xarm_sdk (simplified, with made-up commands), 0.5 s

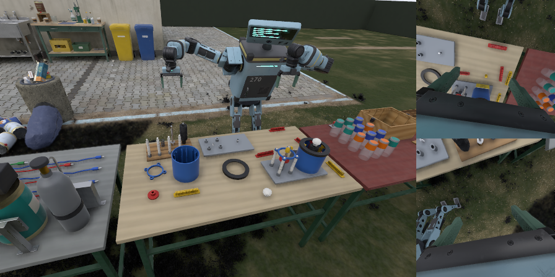R 223 -709 329, 0 0 -100, 0 -100 0, 110. L 433 0 389, 0 0 -100, 0 100 0, 110. Base. Camera 1508 -754 833, -78 19 -59, 21 98 4
right.set_servo_cartesian([223.0, -709.0, 328.5, 179.9, 0.0, 0.0])
right.set_gripper_position(850)
left.set_servo_cartesian([433.1, -0.2, 388.6, -179.9, 0.0, -179.9])
left.set_gripper_position(850)
base.move(0.0, 0.0, 0.0)

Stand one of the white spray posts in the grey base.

right.set_servo_cartesian([222.7, -709.4, 328.7, 179.9, -0.1, 0.0])
left.set_servo_cartesian([432.8, -0.6, 389.2, -179.9, 0.1, -179.9])
base.move(4.3, -32.8, 0.1)
